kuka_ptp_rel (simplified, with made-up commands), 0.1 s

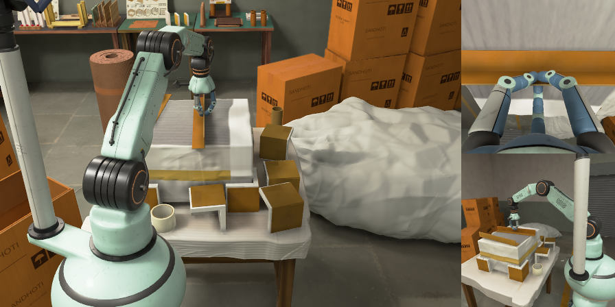R joints -10 44 64 -1 68 12, 619 111 169, -1 0 -100, 100 -3 -1, 1, tips 0 -8 146, 6 3 146, -10 6 147. Torso joints 313. Base. Camera -614 -577 884, 76 36 -54, 42 -91 -1

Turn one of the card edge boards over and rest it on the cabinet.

GRIP(10.3)
